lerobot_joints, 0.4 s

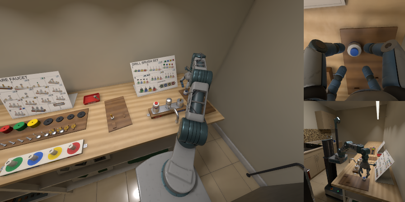R joints 39 -8 49 52 -1 79 104, 625 -367 85, -1 1 -100, -70 -72 0, 64, tips 0 -41 157, 41 0 157, 0 41 158, -41 0 157. Torso joints 572. Base. Head -16 47. Camera 18 140 684, 65 -19 -73, -28 -96 0
{"j1.pos": 39.2, "j2.pos": -8.0, "j3.pos": 49.1, "j4.pos": 52.0, "j5.pos": -1.0, "j6.pos": 79.3, "j7.pos": 104.1, "grip.pos": 40, "thumb_x.pos": 0.0, "thumb_y.pos": -41.4, "thumb_z.pos": 156.9, "index_x.pos": 41.2, "index_y.pos": 0.0, "index_z.pos": 157.1, "middle_x.pos": 0.0, "middle_y.pos": 41.3, "middle_z.pos": 157.5, "ring_x.pos": -41.1, "ring_y.pos": 0.0, "ring_z.pos": 157.3, "t1.pos": 571.7, "forward.pos": 0.0, "left.pos": 0.0, "turn_left.pos": 0.0, "pan.pos": -16.0, "tilt.pos": 47.1}

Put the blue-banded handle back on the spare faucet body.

{"j1.pos": 39.4, "j2.pos": -8.3, "j3.pos": 49.0, "j4.pos": 53.4, "j5.pos": -0.5, "j6.pos": 77.6, "j7.pos": 103.8, "grip.pos": 40, "thumb_x.pos": 0.0, "thumb_y.pos": -41.8, "thumb_z.pos": 156.9, "index_x.pos": 41.2, "index_y.pos": 0.0, "index_z.pos": 157.1, "middle_x.pos": 0.0, "middle_y.pos": 41.5, "middle_z.pos": 157.2, "ring_x.pos": -41.2, "ring_y.pos": 0.0, "ring_z.pos": 157.3, "t1.pos": 571.7, "forward.pos": 0.0, "left.pos": 0.0, "turn_left.pos": 0.0, "pan.pos": -15.9, "tilt.pos": 47.0}
